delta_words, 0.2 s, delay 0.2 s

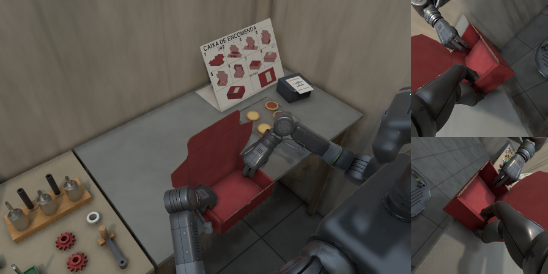R 168 957 771, -12 98 16, -74 2 -67, 5, tips 15 35 124, 24 56 124, 5 56 124, -10 43 56, -22 42 51. L -10 958 612, -15 97 17, -75 0 -66, 7, tips 14 -36 124, 23 -58 124, 6 -57 124, -10 -44 56, -22 -42 51. Base. Camera 1838, 0 71 71, 100 0 0

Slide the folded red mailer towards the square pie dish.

R left 21 away 33 cw 2 close 5t500511496i499495498m500497498r500500501l500500500 L left 27 down 1 away 39 tipnear 2 cw 2 close 7t500489497i500502500m500505498r500500500l500500500 B500500500
